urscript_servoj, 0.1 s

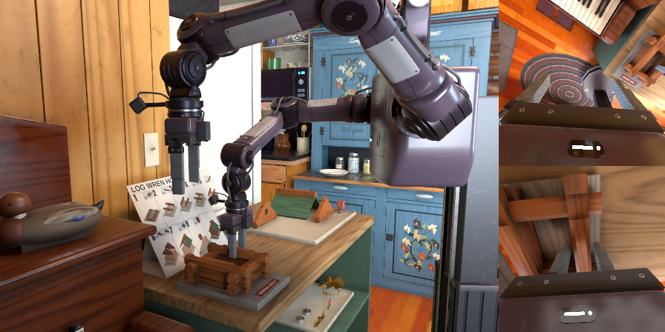R joints 89 18 -114 81 -66 3 -1, 506 -78 81, 0 0 -100, -42 -91 0, 40. L joints 136 34 -140 81 -77 39 125, 553 309 361, 0 0 -100, 0 -100 0, 110. Torso joints 845. Base. Camera 367 1043 499, 9 -99 -14, -100 -9 -1
servoj([1.5602, 0.3108, -1.9982, 1.4179, -1.1433, 0.0524, -0.0172]) # right
rq_move(161) # right
servoj([2.3730, 0.5907, -2.4425, 1.4131, -1.3365, 0.6829, 2.1842]) # left
rq_move(0) # left
set_torso([0.845])
set_base([0.000, 0.000, 0.0000])

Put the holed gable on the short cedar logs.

servoj([1.5905, 0.3318, -1.9784, 1.4512, -1.1743, 0.0634, -0.0005]) # right
servoj([2.3738, 0.5917, -2.4422, 1.4147, -1.3365, 0.6823, 2.1848]) # left
set_base([0.000, 0.000, 0.0001])
